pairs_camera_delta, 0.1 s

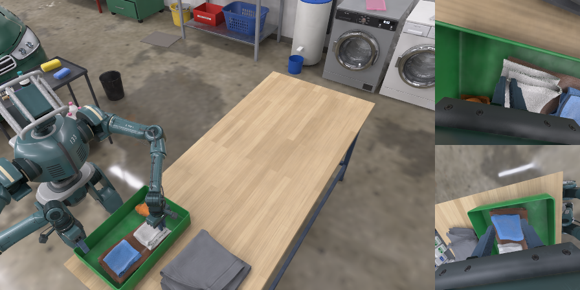R -537 403 1270, 25 80 55, -76 -18 62, 51. L -256 377 1481, 4 72 69, -58 58 -57, 9. Base. Camera 1350, -4 -72 -69

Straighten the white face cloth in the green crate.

R: position x=+0 y=+0 z=+0 | L: position x=+4 y=+0 z=-2 rotation rx=-0.1 ry=+0.0 rz=-0.1 grip=-5 | base forward=+0 left=+0 turn_left=+0.0
